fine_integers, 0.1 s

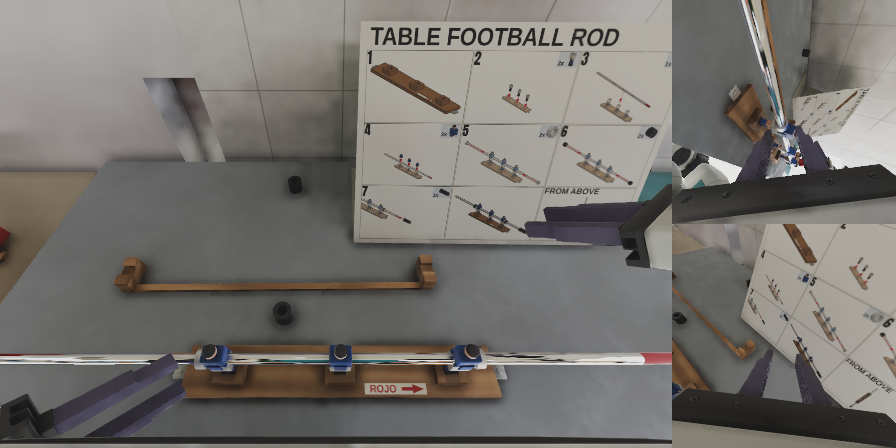R 433 -331 987, 58 40 -71, 57 -82 0, 42. L 222 224 910, 62 -71 -34, 48 0 88, 42. Base. Head 0 52. Camera 145 0 1350, 62 0 -79, 0 -100 0
43309,-33140,98721,-25870,-8149,-10676,4166,22223,22387,91046,16476,9992,2332,4179,0,0,0,-1,9072

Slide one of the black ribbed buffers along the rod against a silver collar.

43318,-33133,98755,-25872,-8156,-10677,4166,22205,22704,92873,16239,9185,2863,6379,1,2,-3,-15,9056
